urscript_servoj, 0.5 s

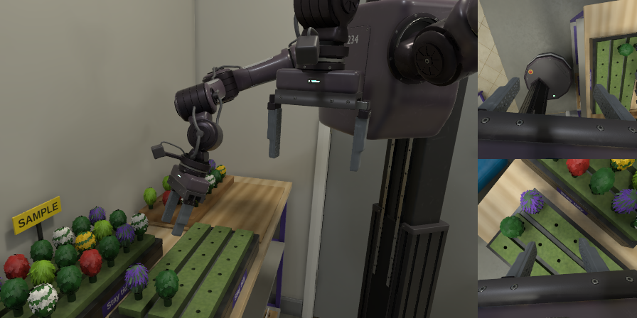R joints 69 21 -85 92 -72 -38 138, 520 -3 199, 38 9 -92, 24 -97 0, 62. L joints 157 62 -135 137 -83 31 -159, 332 259 417, 0 0 -100, 72 -70 0, 110. Torso joints 836. Base. Camera 566 690 546, -26 -93 -28, -96 26 2
servoj([1.2114, 0.3636, -1.4830, 1.6048, -1.2589, -0.6577, 2.4136]) # right
rq_move(111) # right
servoj([2.7475, 1.0875, -2.3524, 2.3985, -1.4444, 0.5412, -2.7688]) # left
rq_move(0) # left
set_torso([0.836])
set_base([0.000, 0.000, 0.0000])

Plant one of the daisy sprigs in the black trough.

servoj([1.1591, 0.7693, -1.4926, 1.8766, -1.1300, -0.6222, 2.2508]) # right
servoj([2.7480, 1.0901, -2.3547, 2.3981, -1.4463, 0.5391, -2.7717]) # left
set_base([0.000, 0.000, 0.0002])
